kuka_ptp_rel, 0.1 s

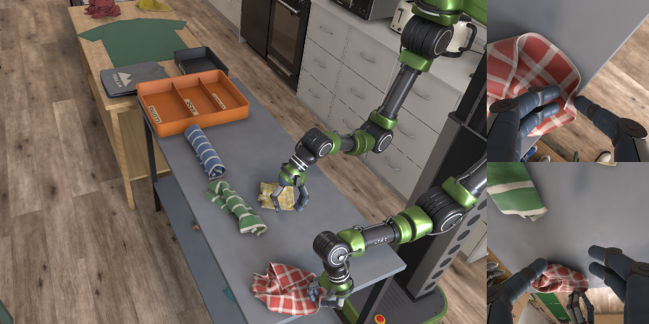R joints -12 11 104 -4 -67 -154, 611 -82 132, 13 25 -96, -98 16 -10, 50, tips 0 -34 146, 12 33 147, -12 33 147. L joints -4 31 60 -22 -105 -58, 643 192 21, 12 -21 -97, -50 83 -24, 16, tips 0 16 144, 12 -17 145, -12 -17 145. Torso joints 688. Base. Camera 1160 633 1083, -35 -67 -65, -91 42 5

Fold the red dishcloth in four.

R: GRIP(50.5)
L: GRIP(13.5)
L: SET_thumb({thumb_x 0.0, thumb_y 7.9, thumb_z 4.0})
L: SET_index({index_x 0.0, index_y -4.9, index_z 2.4})
L: SET_middle({middle_x 0.0, middle_y -4.8, middle_z 2.4})
